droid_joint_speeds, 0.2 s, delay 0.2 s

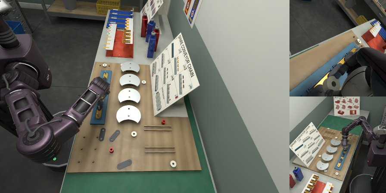R joints 113 73 -111 126 121 -59 -45, 354 -167 902, 0 0 -100, 1 100 0, 13, tips 13 22 104, 13 56 105, 6 38 54, -8 35 48, -18 35 44. Torso joints 544. Base. Camera 371 -671 1527, 27 56 -78, 95 -30 11

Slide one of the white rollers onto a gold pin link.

[-0.05, 0.03, -0.02, 0.02, -0.06, 0.05, -0.03, 1.00, 0.000, 0.000, 0.000, 0.000, 0.000, 0.000, 0.000, 0.000, 0.000, 0.000, 0.000, 0.000, 0.000, 0.000, 0.000, 0.000, 0.000, 0.000, 0.00]
